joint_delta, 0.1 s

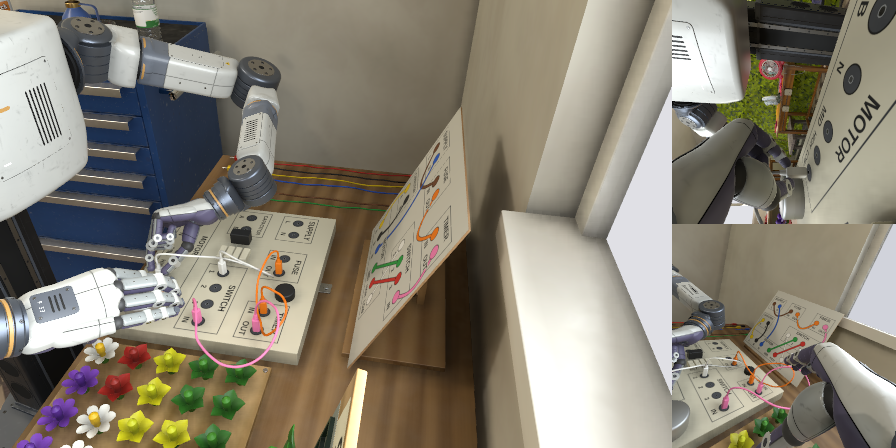R joints 15 64 -7 120 108 -52 -15, 463 -207 188, 4 56 -83, 67 60 44, 96, tips 15 -12 123, 21 106 124, 4 106 125, -13 107 122, -28 104 102. L joints 67 41 -90 107 138 -61 -139, 343 -10 62, -4 -76 -65, 96 16 -24, 4, tips 10 -35 124, 16 -62 126, 7 -45 63, -10 -43 55, -22 -42 51. Torso joints 616. Base. Camera 850 -546 661, -26 76 -60, 94 34 2

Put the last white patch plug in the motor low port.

R500499499499499500499500t500500500i500500500r500500500 L525500498525474511530498t505499501i500504500m500501508r500503507l501502506 B500500500
